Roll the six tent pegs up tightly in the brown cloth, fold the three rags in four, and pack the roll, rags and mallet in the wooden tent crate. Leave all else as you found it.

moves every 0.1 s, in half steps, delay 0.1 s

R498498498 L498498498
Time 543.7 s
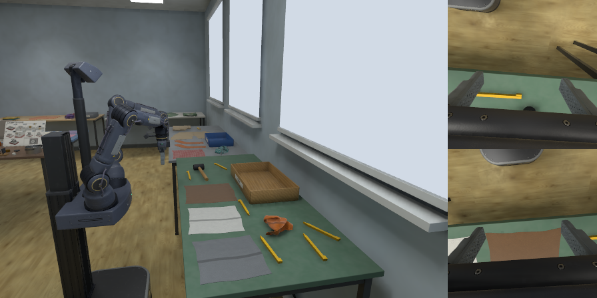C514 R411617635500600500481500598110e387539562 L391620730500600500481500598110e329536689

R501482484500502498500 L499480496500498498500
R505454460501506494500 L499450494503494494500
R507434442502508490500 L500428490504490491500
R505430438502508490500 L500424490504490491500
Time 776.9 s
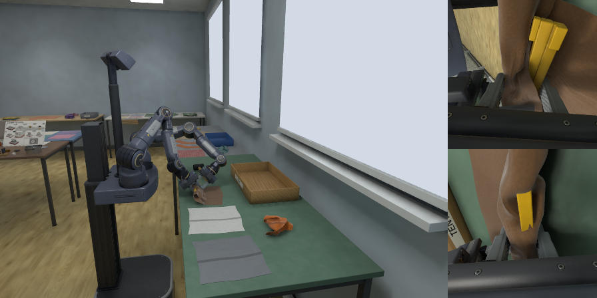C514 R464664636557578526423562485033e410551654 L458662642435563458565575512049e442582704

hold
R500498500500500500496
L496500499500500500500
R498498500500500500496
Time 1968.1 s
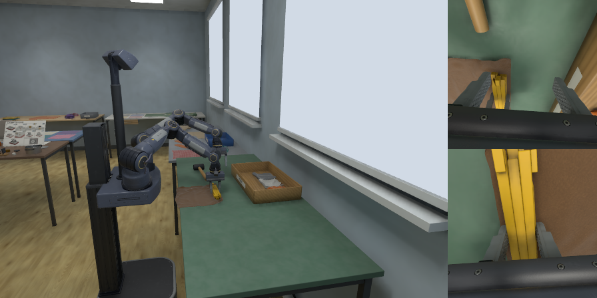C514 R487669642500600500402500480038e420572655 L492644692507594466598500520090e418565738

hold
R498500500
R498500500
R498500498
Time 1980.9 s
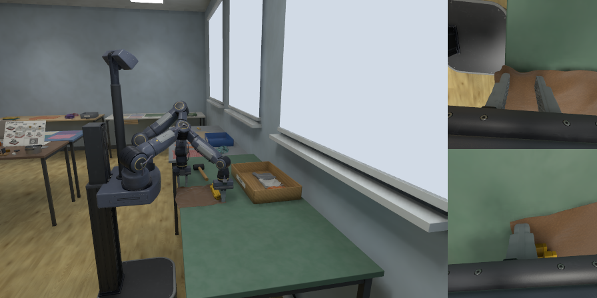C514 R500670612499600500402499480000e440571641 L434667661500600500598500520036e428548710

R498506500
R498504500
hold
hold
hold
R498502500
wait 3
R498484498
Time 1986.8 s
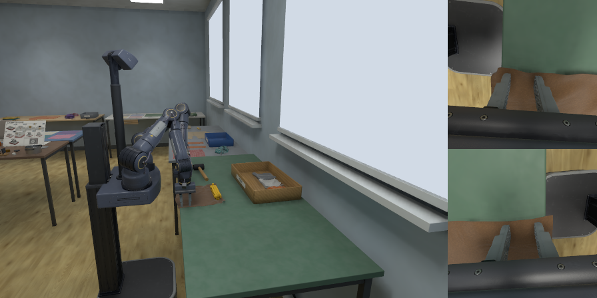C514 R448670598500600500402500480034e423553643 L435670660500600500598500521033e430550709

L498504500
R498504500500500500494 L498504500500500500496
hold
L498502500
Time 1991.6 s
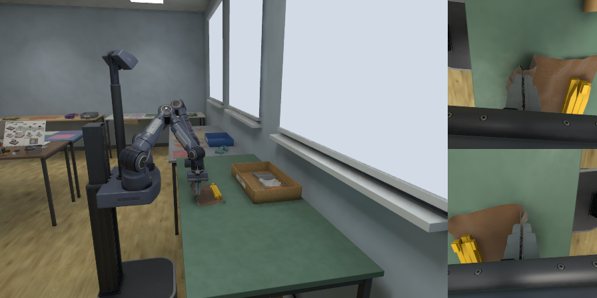C514 R466654602500600500402500480002e418547642 L453654664500600500598500520002e422545716

R531482506 L531482506
R533484506 L533484506
R535484506 L535484506
R535486506 L535484506
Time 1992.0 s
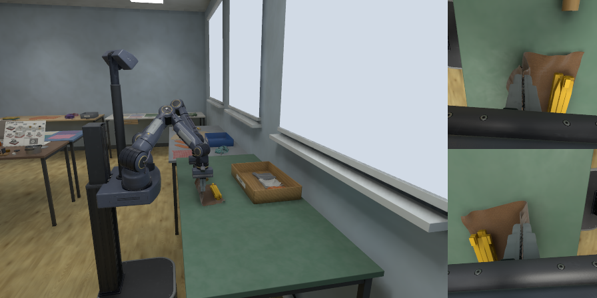C514 R473650604500600500402500480002e419549642 L460650666500600500598500520002e422545717

R535484506 L535484506
R533484506 L533486506e509514506
R530486503 L531486506
R520492504 L520490504
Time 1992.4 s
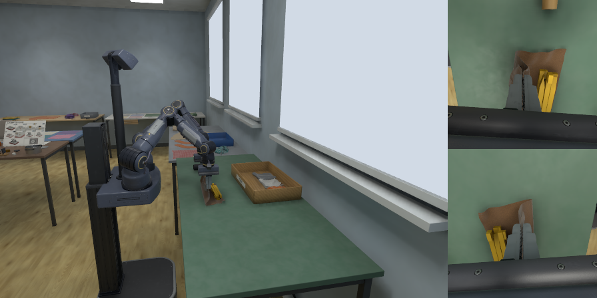C514 R480646605500600500402500480002e422550641 L468647667500600500598500520002e423547717

hold
hold
hold
hold
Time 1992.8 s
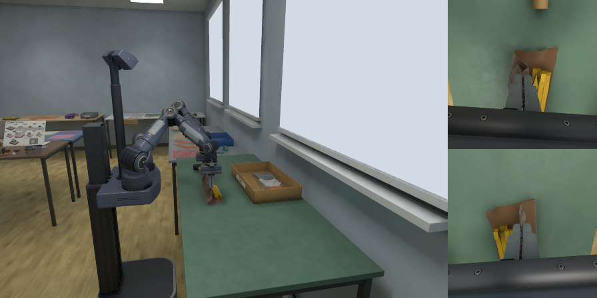C514 R483645606500600500402500480002e423550641 L470645668500600500598499520002e424548717

hold
R498498498
hold
hold
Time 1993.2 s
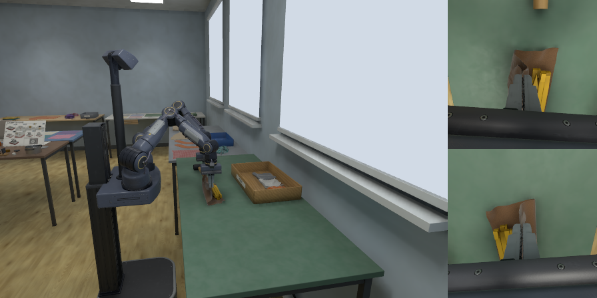C514 R483645606500600500402500480002e423550641 L470645668501600500598499520002e424548717

hold
R512500502 L512500502
R524500504 L524498504
R530500505 L530498505
R530498505 L530498505
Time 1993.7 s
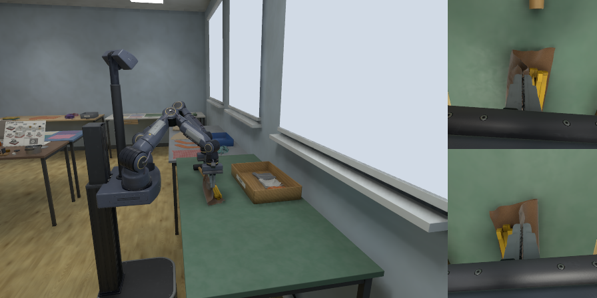C514 R486646607500600500402500480002e425551641 L473646668500600500598500520002e425549717

R530498505 L530498505
R527498507 L528500505500500500500
R527500507 L528500505
R528502505 L528502505500498502500
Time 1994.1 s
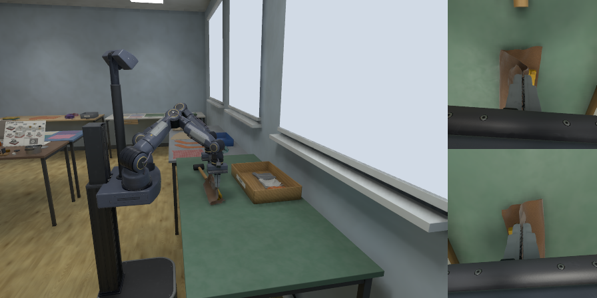C514 R492645608500600500402500480002e429554640 L480646670500600500598500520002e427551716

R528506505 L528506505
R528508505500500502500 L528510505500500502500
R526510505 L526510505
R526512505500500502500 L526510505
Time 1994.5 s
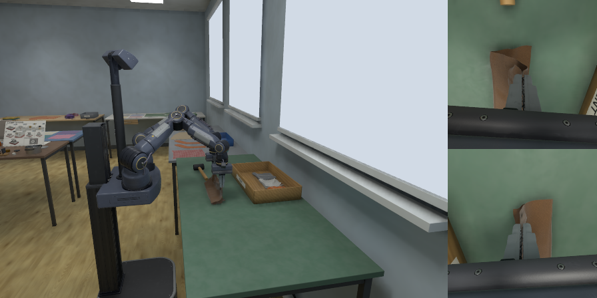C514 R499647610499600500402499480002e433557639 L486647671499600500598501521002e431555715

R526512505 L526510505500500502500
R526510505502500502500 L526512505
R526512505 L526514505500500502500
R524516504500500502500 L524516504
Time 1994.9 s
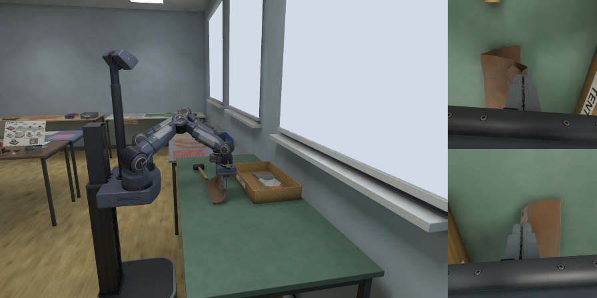C514 R505649611497600500402497480002e438561637 L492650672497600499598503521002e434560714

R520520504 L520518504500500502500
R520520504500500502500 L520520504
R520520504 L520520504
R518518503 L518518503500500502500
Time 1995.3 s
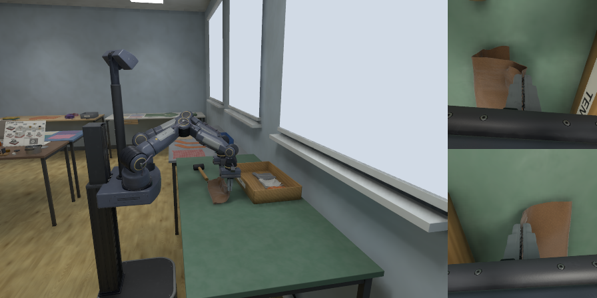C514 R510653612496600499402496480002e443566636 L497654673496600499598504521002e437565712

R510512502500500500500 L510512502
hold
L498498500
hold
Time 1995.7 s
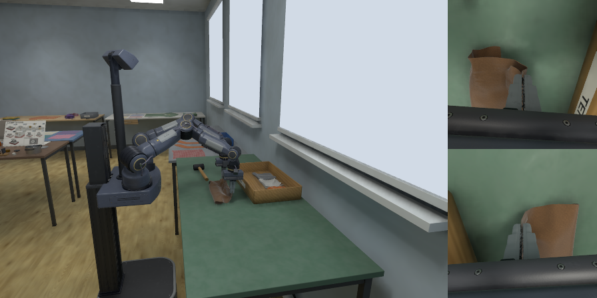C514 R512656612495600499402495480002e445569635 L500657674495600499598505521002e439568711

hold
hold
R502504502500500502500 L500504502500500502500
R503512505499500504500 L501512504
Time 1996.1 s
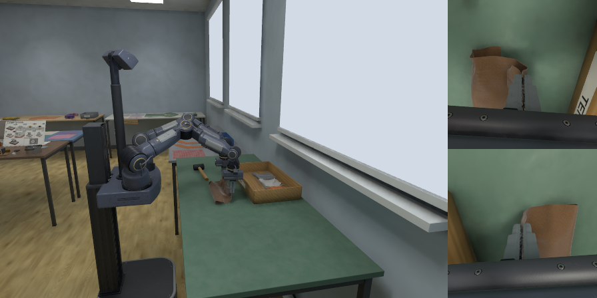C514 R512656612495600499402495480002e445569635 L500657674495600499598505521002e439568711

R501516504499500506500 L501516506499500504500
R501514504499500506500 L501514506499502504500
R501514504499500504500 L501514504499502504500
R501516504499500504500 L502516502499500504500
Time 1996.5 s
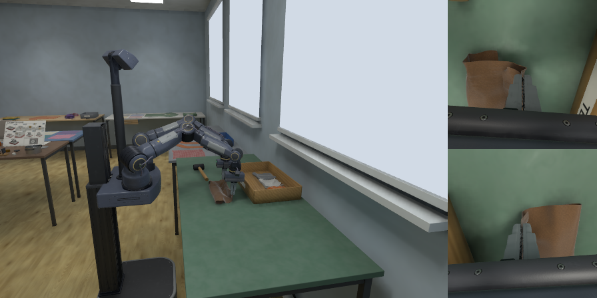C514 R513660614491600498402491480002e447572634 L500660676492600498598508520002e440571710

R502516502499500504500 L502514502499500504500
R502516500499500504500 L502514500499500504500
R502516500499500504500 L500516500501500504500
R500516500499500504500 L500516500501500504500e511530494
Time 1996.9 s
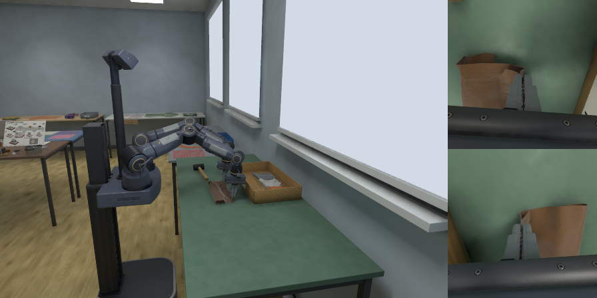C514 R514663614488599498403488480002e449576633 L501663676489599498597512520002e442575709

R500516500499500504500 L500516500499500504500e509530498
R500514498499500504500 L500514500497500504500e507522495
R500508498 L500508500
hold
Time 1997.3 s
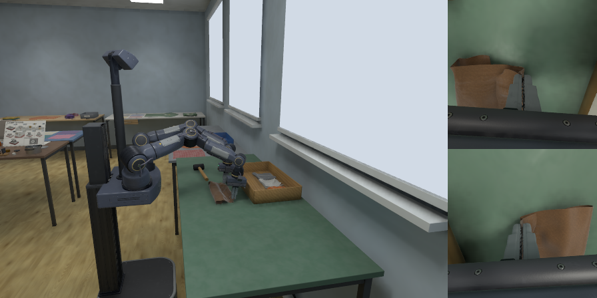C514 R515667614485599497403485480002e451579631 L502667676486599497597515520002e443579709

hold
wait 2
R500500500 L502500498
R504500503 L504500499
R504502503 L504500499
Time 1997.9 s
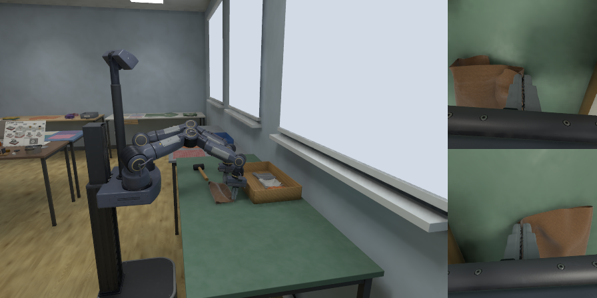C514 R515667614485599497403485480002e452580631 L502667676486599497597515520002e444580708

R504500501 L504500501
hold
hold
hold
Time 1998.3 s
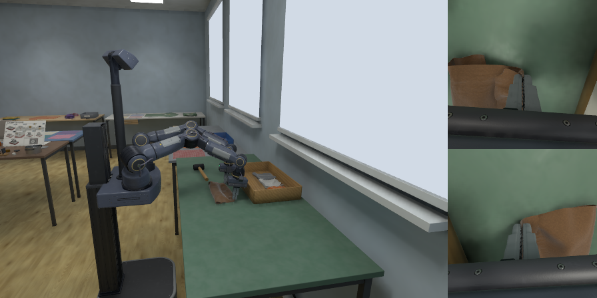C514 R516668615485599497403485480002e453581630 L503667676486599497597515520002e444581707

R500498500500500500510 L500498500500500500510
R504496501500500500517 L504496501500500502517
R506496501 L506496499
R506496501 L506496501
R504494499 L502494500
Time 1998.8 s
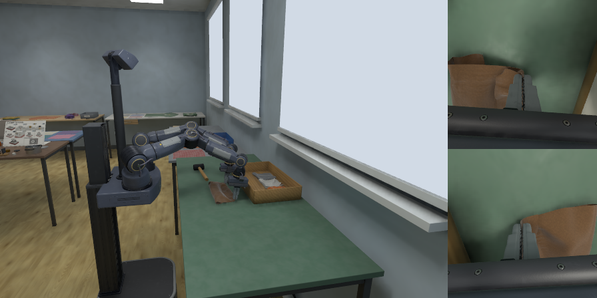C514 R517667615485599497403485480002e453581630 L504667676485599497597516520002e445582706

R500492498 L500492500
R502488500 L502488500
R504482501 L506482501
R506474501 L506472501
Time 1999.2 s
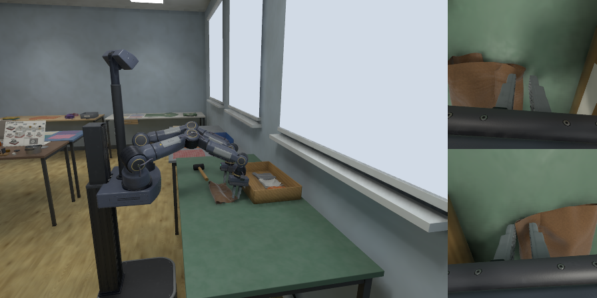C514 R518666615485599497403485480019e453581629 L505666677485599497597516520019e445582706

R504470501 L504468501
R502478500 L502478500
hold
hold
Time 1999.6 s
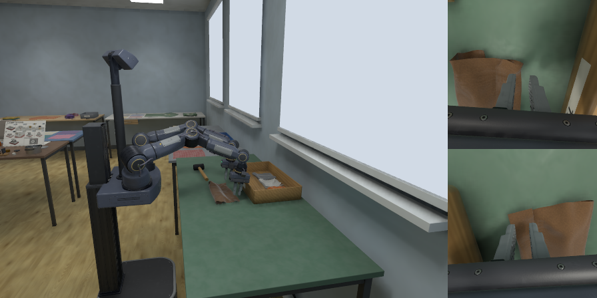C514 R519661616485599497403485480019e454579628 L507661677485599497597515520019e445579705

hold
R485492495505500497508 L484490499497498493508
R473484491510500492516 L469484500494498489516
R465478490512500490500 L463478501492498486500
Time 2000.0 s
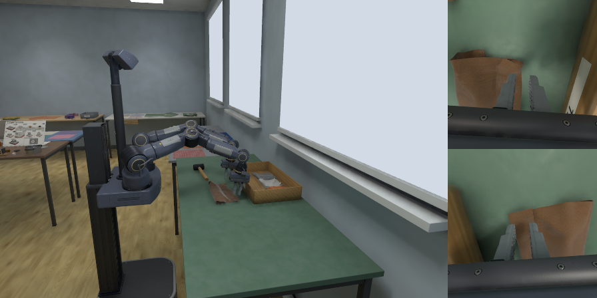C514 R519660615486599498403486480019e453578629 L506660677486599496597514520019e444578707

R465480490512500492523 L465480500492500488524
R468482488512502492500 L465482500492500488500
R467482490512500492509 L465482500492498488531
R467482490512500492500 L464480499492498488500e464472540
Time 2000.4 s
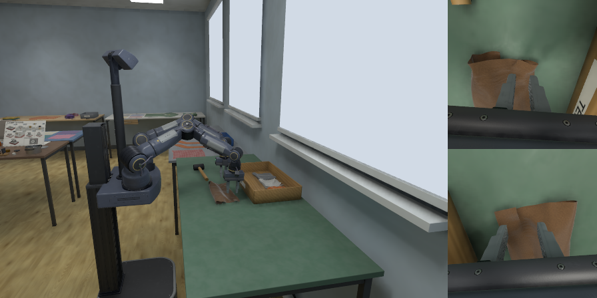C514 R512656613493599507402494480042e447567631 L499657677496599490598506520019e437569717

R469482490511500494500 L465482500494500489500e467476535
R481488494507500497500 L480490500495500493500
L492494499
R498500498
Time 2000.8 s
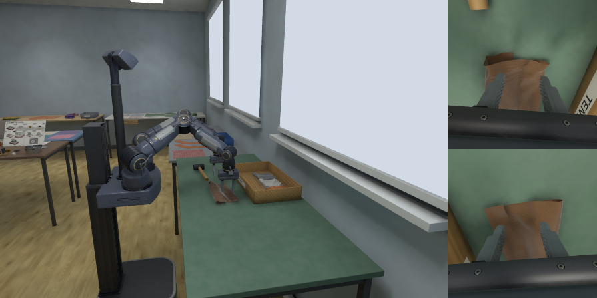C514 R506653612497599514402500479050e443560631 L492653677503599486598500521050e430563724

hold
hold
hold
R496500497498486498500 L498500500502486500500
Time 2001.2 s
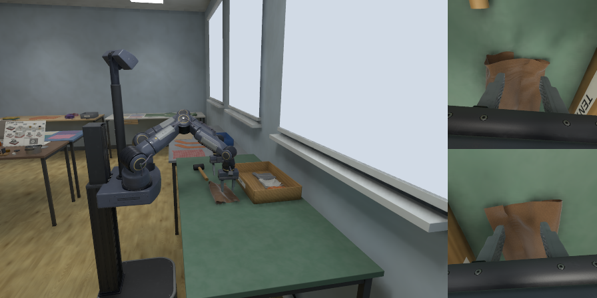C514 R506653611497599514402500479050e443560631 L492653677503599485598500521050e430563724

R494502497498472498497 L496502501504472503500
R494502497498466498500 L492502499506466503500
R494502497496466497500e501506504 L492502499506464503497
R494502497496464497500 L492502499504464503500
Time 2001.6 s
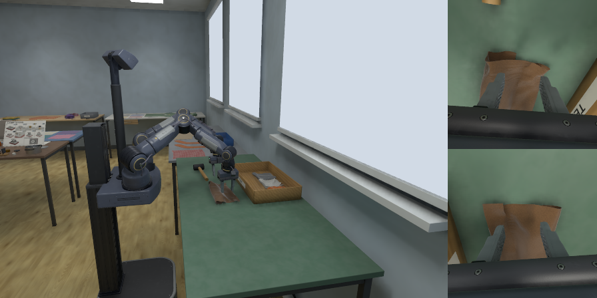C514 R506654611496599512408501460050e443559630 L491654677504599489592501540050e430561722

R494502497496464497500 L492502501504466503500
R494502497496466497500 L492504501504466503500
R494502497496466497500 L494502499504466501500
R494502497496464497500 L492502499504464503500
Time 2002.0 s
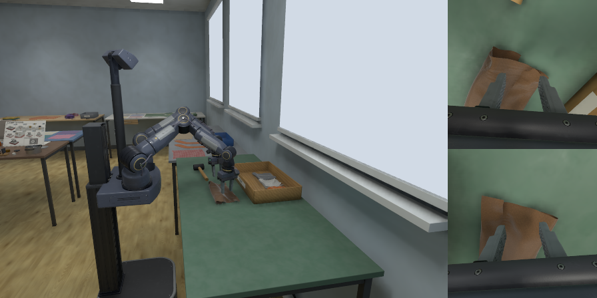C514 R505655611495600508422501438047e443559631 L490655678505600492578501562047e430558719

R494502497496466497500 L492502499504466503500
R494502497496466497497 L492502499504466503500e504498487
R496502497496466497500 L492502499504466503500e504498489
R494504497498466498500 L492504499504466503500e506498487
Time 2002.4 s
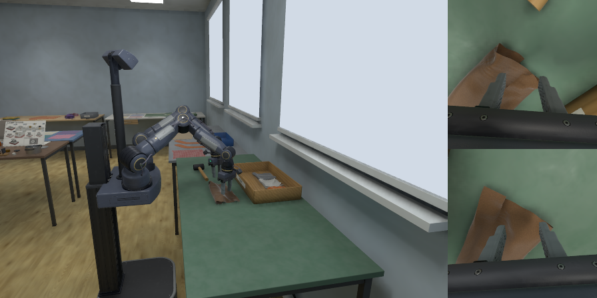C514 R504655610495600504440500420047e442559631 L489656678504600496560501580047e430555716

R494506497498466498500 L494506499502466502497
R494506497499464496500 L494506499502464502500
R496506499501464496500 L494506497502464502500
R496506497500466498500 L494506499502466502500
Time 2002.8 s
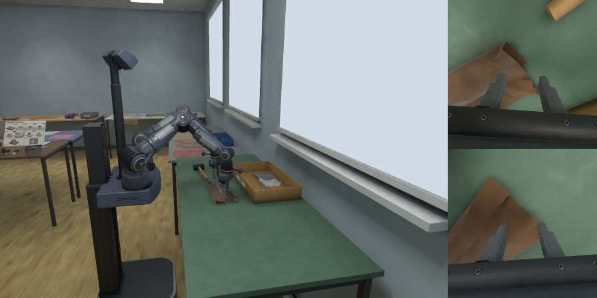C514 R503657610497600502463501407044e442558631 L488657678503600499537500593047e431554713

R494506497498466498500 L494506499500466502500
R494506499498464498500 L494506499500464502500
R494506499500464498500 L494506499500464502500
R494508497500466498500 L494508497502466502500
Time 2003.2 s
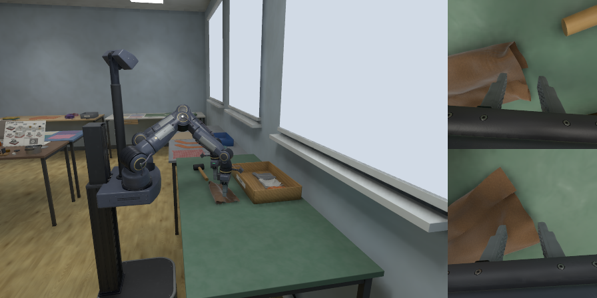C514 R503659610498600501489500401044e442556630 L487659677501600499511500599044e432554711

R494508497500466498500 L494506497502466502500
R494506497501466496500 L494506499500466502500
R494504499500468498500 L494506499500468502500
R496502499498480498500 L496504499500480500500
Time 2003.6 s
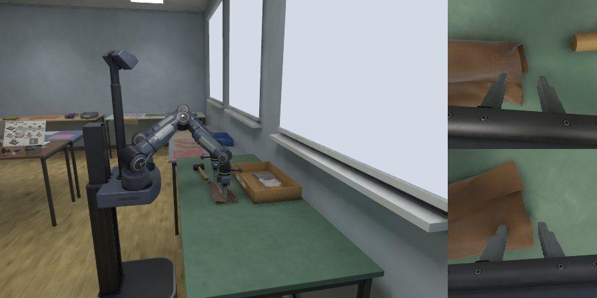C514 R502660609499600501514501401044e442555628 L486660677500600500486500599044e433553708

L498500500500492500500
R498498500500498500500
hold
hold
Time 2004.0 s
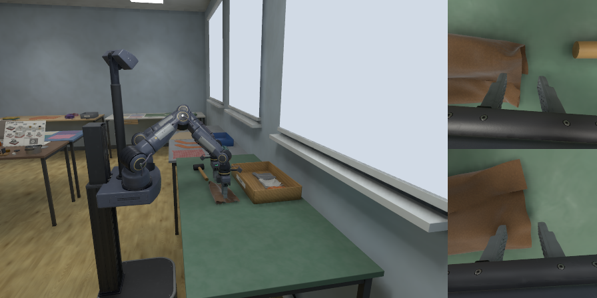C514 R502661609500600500521500402044e442554628 L486661677499600500479500598044e433553707

R498506500 L498506498
R498514500 L496512497
R500518500 L496516497
R500518500 L498516498e508514501
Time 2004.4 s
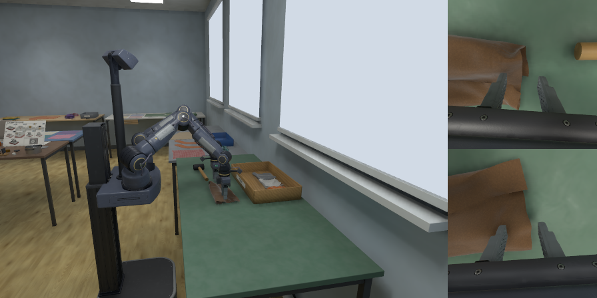C514 R502663609500600500521500402044e443555628 L486663677499600500479500598044e433554707

R498516500 L498516498e508516501
R498516500500502498500 L498516498500500498500e508514499
R498516500 L498516498e509512498
R498516500 L496514497e509512498
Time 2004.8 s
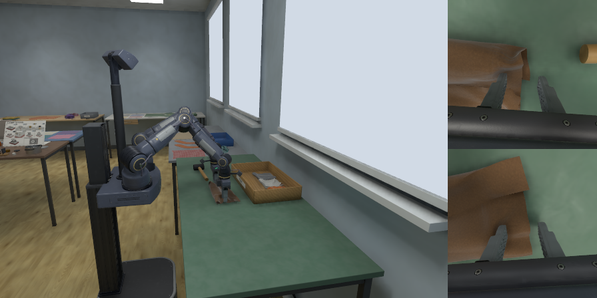C514 R502666609500600500520500402044e444557628 L486666677500600500480500598044e435556707

R498510500 L496508497
L498502498
hold
hold
hold
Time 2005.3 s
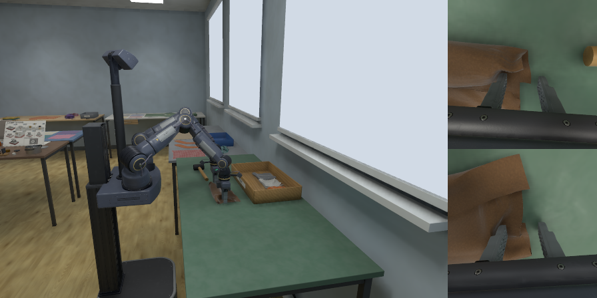C514 R502668610500600500520500402044e445559628 L486668676500600500480500598044e436557707

hold
R498502498 L498500500
R498504498 L498504500
R498504500 L498506500
R500504500500498502500 L498504500
R498504498 L498504500
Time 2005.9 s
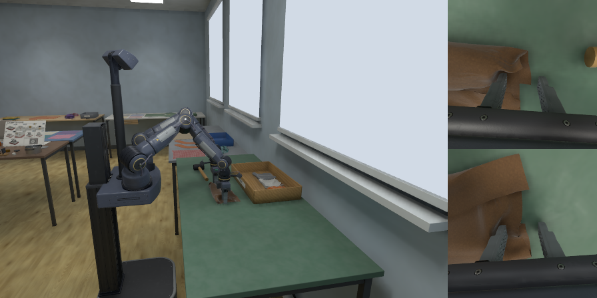C514 R502669609500600500520500402044e445559628 L486669676500600500480500598044e436558707

R498504498 L498504500
L498502500
R498500500
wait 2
R498500498
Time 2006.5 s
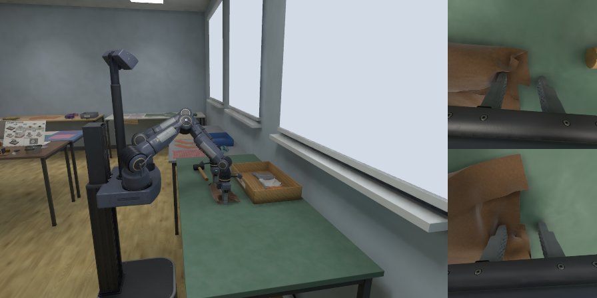C514 R502670609499600500521500402044e446560628 L486670677500600500480500598044e436558707

R498502498 L498502500
R498504500
R498506500 L498502500
L498502500502500500500
L498504500
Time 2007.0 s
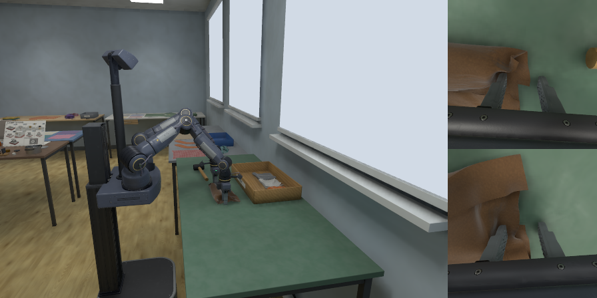C514 R502670609499600500521500402044e446560628 L486670677500600500480500598044e436558707

R498504500500500500495 L498504500502500500495
hold
hold
hold
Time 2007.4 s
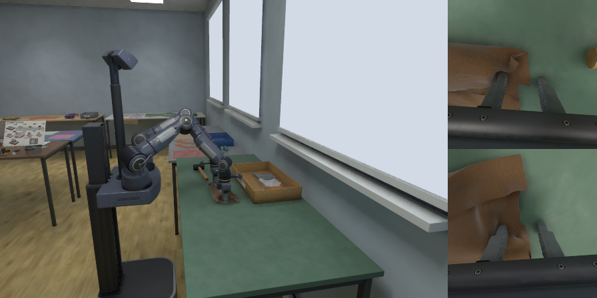C514 R502670610499600501521501402040e446560628 L486670676500600500480500598044e436558706

L498502500
R498502498
R496502497498500500496 L498504500500500500496
R496502499 L498504498
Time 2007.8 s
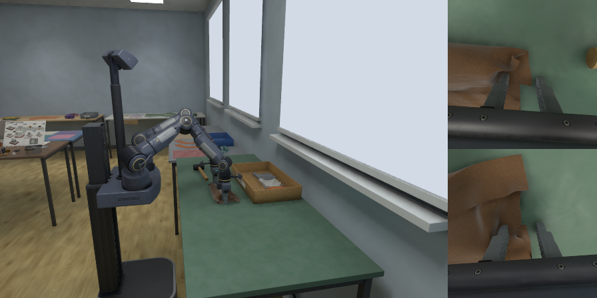C514 R502670610499600501521501402039e446560628 L486670676500600500480500598039e437558706

R498504502498500500496 L498502498502500500496
R497504504 L499502496
R498504502498500500496 L499504496502500500495
R495504503 L499504494
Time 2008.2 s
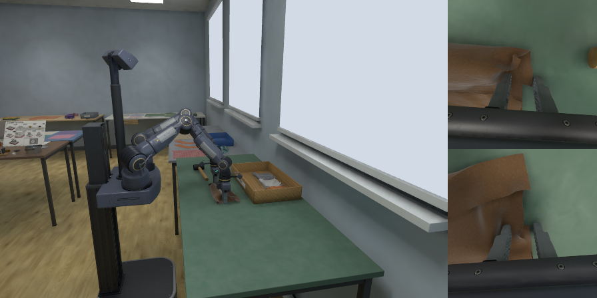C514 R502670610499600500521500402032e446560628 L486670676500600500480500598031e437559706

R495504503500500500494 L499504496500500500497
R497504504 L497504493
R498504502500500500497 L497504495500500500495
R497504504 L499504494
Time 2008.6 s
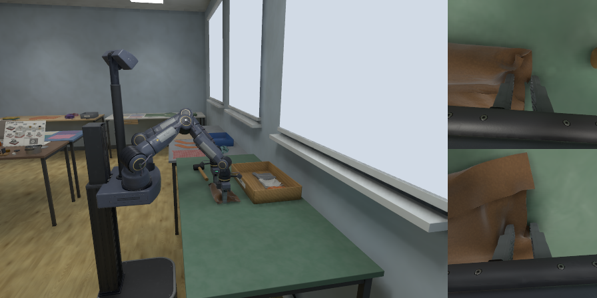C514 R502670611499600501521501402022e445560629 L486670675500600500480500598023e437559705

R495504503498500500495 L499504496502500500496
R495504505 L499504494
R495504503500500500496 L499504496500500500496
R495504503500500500500 L499504494
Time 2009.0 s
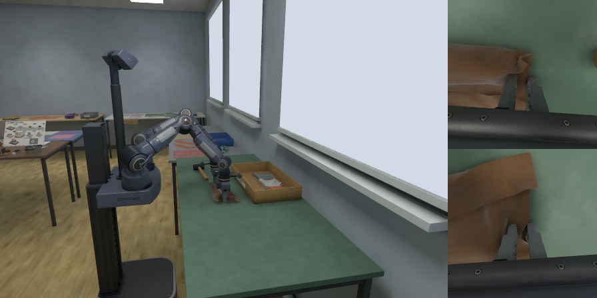C514 R501670612500600500521500402014e445560629 L487670674500600501480500598015e437559704

R497504504500500500497 L497504493500500500496
R497504506 L497504493
R495504505500500500497 L499504494500500502497
R495504505 L499504494
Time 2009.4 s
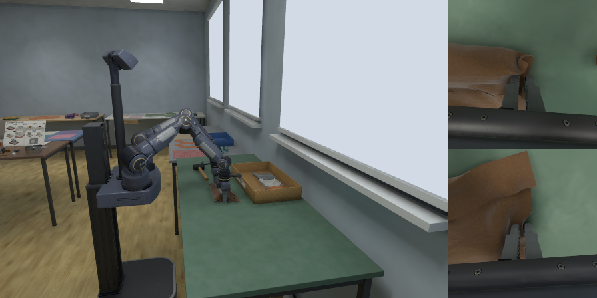C514 R501670613500600500521500402007e445560630 L487670673501600500480500598009e437559704

R495504505 L499504494
R497504506 L497504493
R497504506 L497504493
R497504506500500500490 L499502494
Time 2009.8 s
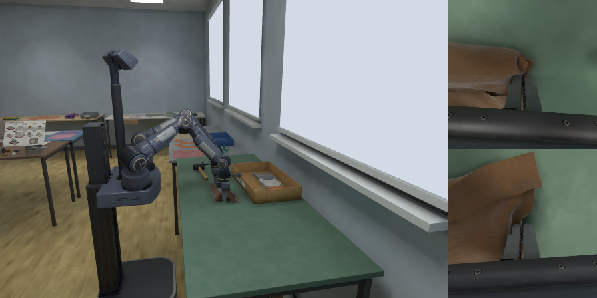C514 R501670614500600500520500402003e444560630 L487670672500600500480500598003e438559703

hold
R496504501 L498504498
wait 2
L498504498500500500497
hold
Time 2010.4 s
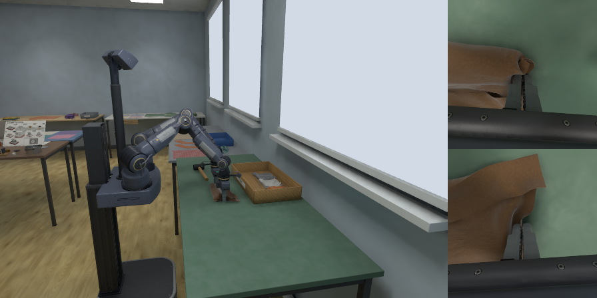C514 R501670615500600500520500402002e444560631 L487670671500600500480500598003e438559703

hold
hold
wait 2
R496498501 L498498500
R496494501 L498494500
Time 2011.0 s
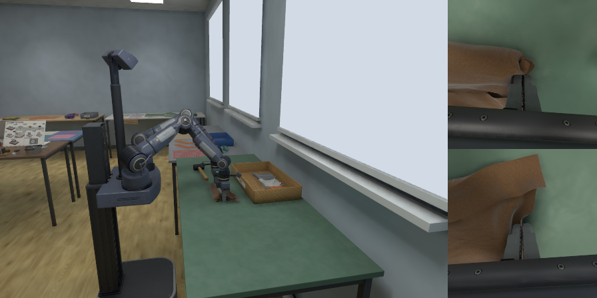C514 R501670615500600500520500402002e444560631 L487670671500600500480500598002e438559703

R496488499 L498488500500498498500
R496486497 L498484500
R496484499 L496484499
R498486500 L496486499
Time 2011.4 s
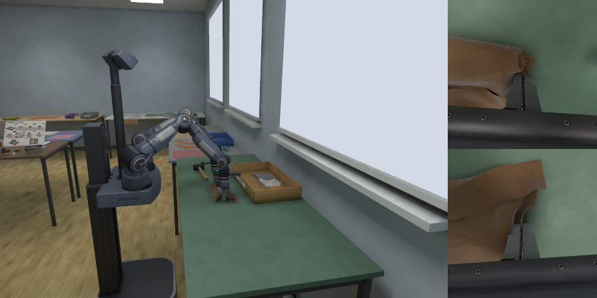C514 R500668614500600500520500402002e443559631 L487668671500600500479500598002e437558703

R498486500 L498486500
R498486500 L498488498
L498492498
hold
